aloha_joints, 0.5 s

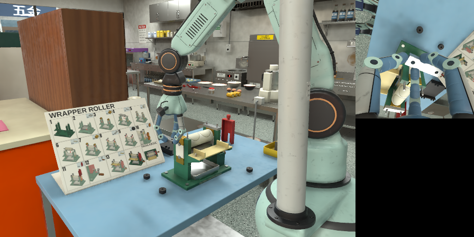R joints -25 11 123 -5 38 29, 361 164 202, 6 0 -100, 100 -1 6, 24, tips 0 -22 146, 16 10 146, -17 10 146. Torso joints 310. Base. Camera -286 672 501, 74 -61 -27, -64 -77 0
[-0.439, 0.196, 2.148, -0.095, 0.667, 0.515, 0.17, 0.000, -0.022, 0.146, 0.016, 0.010, 0.146, -0.017, 0.010, 0.146, 0.310, 0.000, 0.000, 0.000]

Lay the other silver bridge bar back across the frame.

[-0.252, 0.115, 2.127, -0.065, 0.759, 0.302, 0.07, 0.000, -0.021, 0.145, 0.003, 0.008, 0.141, -0.004, 0.007, 0.140, 0.310, 0.000, 0.000, 0.000]
